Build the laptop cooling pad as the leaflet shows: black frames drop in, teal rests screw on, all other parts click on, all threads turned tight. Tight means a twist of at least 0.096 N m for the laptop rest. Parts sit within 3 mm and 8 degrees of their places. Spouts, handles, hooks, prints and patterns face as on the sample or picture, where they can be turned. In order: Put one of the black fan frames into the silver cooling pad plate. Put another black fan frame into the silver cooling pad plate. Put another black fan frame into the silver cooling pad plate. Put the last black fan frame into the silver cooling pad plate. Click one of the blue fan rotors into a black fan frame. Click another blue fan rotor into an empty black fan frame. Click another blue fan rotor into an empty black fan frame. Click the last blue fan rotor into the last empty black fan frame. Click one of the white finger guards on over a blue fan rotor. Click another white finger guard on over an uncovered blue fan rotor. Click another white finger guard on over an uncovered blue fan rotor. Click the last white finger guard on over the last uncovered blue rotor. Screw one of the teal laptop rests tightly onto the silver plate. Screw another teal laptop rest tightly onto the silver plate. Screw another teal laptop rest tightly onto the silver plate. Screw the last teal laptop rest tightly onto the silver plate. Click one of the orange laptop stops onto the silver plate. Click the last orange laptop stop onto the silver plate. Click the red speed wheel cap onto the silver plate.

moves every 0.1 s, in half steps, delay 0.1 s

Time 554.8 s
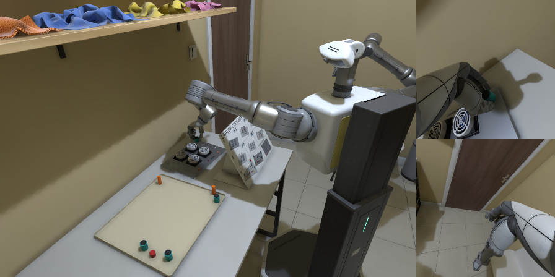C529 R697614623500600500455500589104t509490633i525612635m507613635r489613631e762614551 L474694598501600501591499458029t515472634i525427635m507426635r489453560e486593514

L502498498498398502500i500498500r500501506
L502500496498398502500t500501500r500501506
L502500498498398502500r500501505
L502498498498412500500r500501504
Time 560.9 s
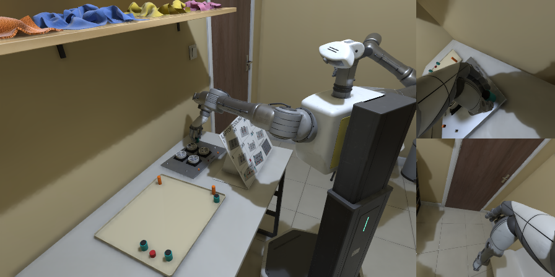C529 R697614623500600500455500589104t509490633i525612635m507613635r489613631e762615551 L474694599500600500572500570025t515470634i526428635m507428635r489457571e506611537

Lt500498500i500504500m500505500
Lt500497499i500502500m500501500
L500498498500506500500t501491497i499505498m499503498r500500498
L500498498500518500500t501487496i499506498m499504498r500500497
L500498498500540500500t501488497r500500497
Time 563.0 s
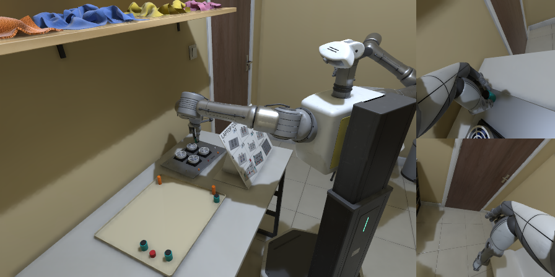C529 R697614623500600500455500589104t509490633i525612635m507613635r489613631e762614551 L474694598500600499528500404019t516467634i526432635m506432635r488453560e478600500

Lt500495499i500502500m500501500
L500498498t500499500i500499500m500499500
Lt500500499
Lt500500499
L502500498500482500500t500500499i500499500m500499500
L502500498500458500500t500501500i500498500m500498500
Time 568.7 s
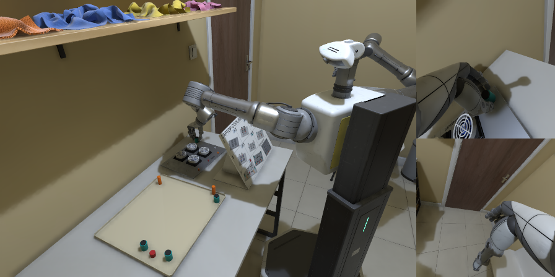C529 R697614623500600500455500589104t509490633i525612635m507613635r489613631e762614551 L474694599501600501580499440031t515473634i526426636m507426635r488454561e484593510

L500498498498396502500r501502508
L502498498498398502500r501501506
L502498496498398502500r500500504
L502498496498398502500
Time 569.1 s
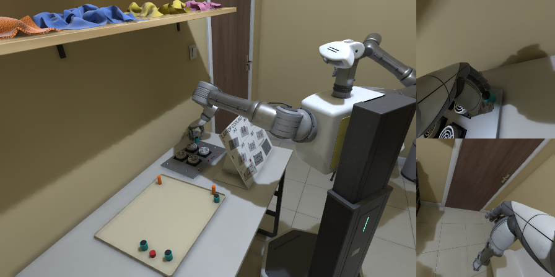C529 R697614623500600500455500589104t509490633i525612635m507613635r489613631e762614551 L474694599501600501599499513031t515473634i526425636m507426635r490457570e494598525

L502500496498410500500
L502502496498428500500
L500500496498458500500
L502498496500486500500
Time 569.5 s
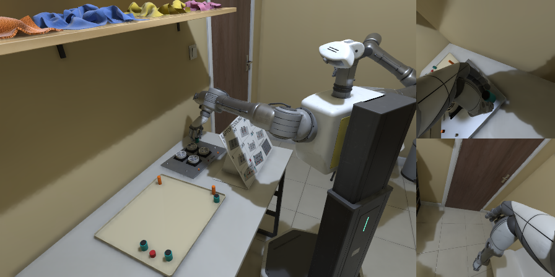C529 R697614623500600500455500589104t509490633i525612635m507613635r489613631e762614551 L474694599500600500574500567031t515473634i526425636m507426635r489457571e505609536

L502498496
hold
hold
hold
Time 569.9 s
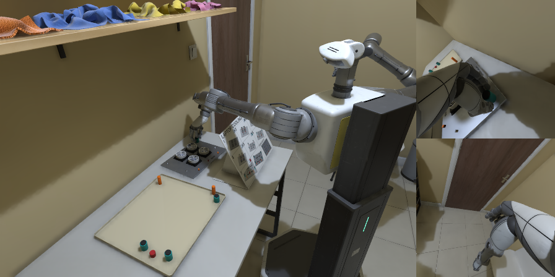C529 R697614623500600500455500589104t509490633i525612635m507613635r489613631e762614551 L474694599500600500572500569031t515473634i526425636m507426635r489457571e506611537

hold
L498500498
hold
hold
L500498498t500499500i500502500m500501500
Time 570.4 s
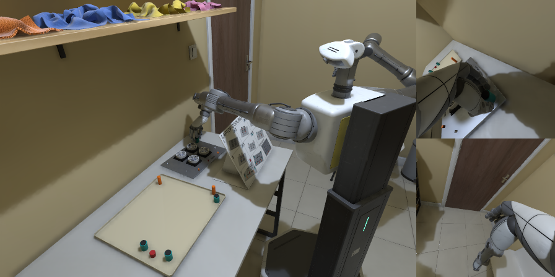C529 R697614623500600500455500589104t509490633i525612635m507613635r489613631e762614551 L474695599500600500572500569031t515473634i526425636m507426635r489457571e506611538

L500498498500498500500t501496500i500505500m500504500
Li500506500
L498498498500500500500t501496500i500506500m500505500
Lt501496500i500505500m500505500
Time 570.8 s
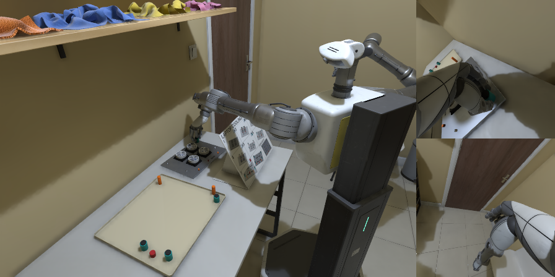C529 R697614623500600500455500589104t509490633i525612635m507613635r489613631e762614551 L474695599500600500572500570024t515470634i526430636m507429635r489457571e507612538

L500498496m501500500
L500498496500508500500t500498499m500501499
L500498498500518500500t501492498i499505498m500504498r500499498
L500498498502540500500t501489497i499506498m499507498r500500497
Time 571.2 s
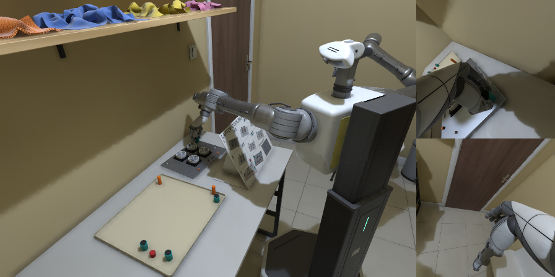C529 R697614623500600500455500589104t509490633i525612635m507613635r489613631e762614551 L474694599500600499575500567022t515469634i526432636m507430635r489457571e506611538

L500498496502562500500t501489497m500506498r500500497
L500498496500580500500t501488497i499507498m500507498r500500497
L498498498500592500500t501486496r500500497
L498498498500596498500t501484495i498508497m500507497r500500497
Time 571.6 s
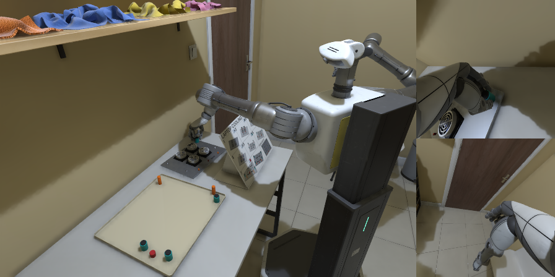C529 R697614623500600500455500589104t509490633i525612635m507613635r489613631e762614551 L474695599499600500598501522019t516468634i526434635m507431635r489456567e498602530

L498498496500598498500t501483495m500507497r500499497
L498498496502598500500t501483495r500499497e456472436
L498498498502598500500t501483495i499507498r500499497
L498498498500596498500t501484495r500499497
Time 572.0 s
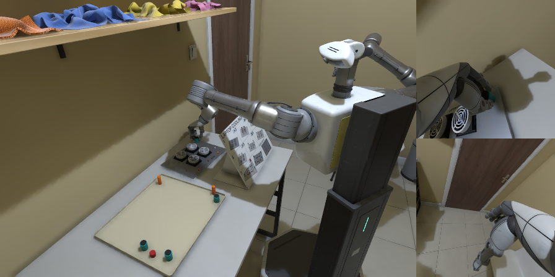C529 R697614623500600500455500589104t509490633i525612635m507613635r489613631e762614551 L475695599499600499587500450019t516468634i526434635m507432635r489455563e488594517

L498500496500594498500t501483495e466510442
L498498496502582498500t501484495r500499499
L496498498502564498500t501484495r500499499
L494498500504536498500t501484495
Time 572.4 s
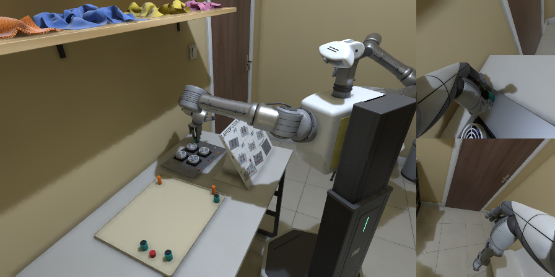C529 R697614623500600500455500589104t509490633i525612635m507613635r489613631e762614551 L475695599499600499538499408019t516467634i526434635m507431635r489454561e481595505

L494498500504512498500t501484496
L496498500t501484496
Lt501483495
Lt501486496i499506498m500506498
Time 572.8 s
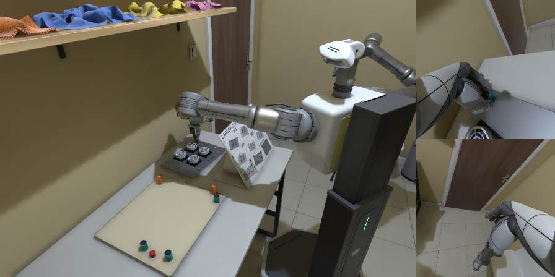C529 R697614623500600500455500589104t509490633i525612635m507613635r489613631e762614551 L475695599500600500528500404019t515468634i526434635m507432635r489454560e478600500

Lt500495499i500502500m500502500
Lt500501500i500499500m500499500
hold
L496498500500496500500i500499500
L498500498498476500500t500500499i500499500m500499500
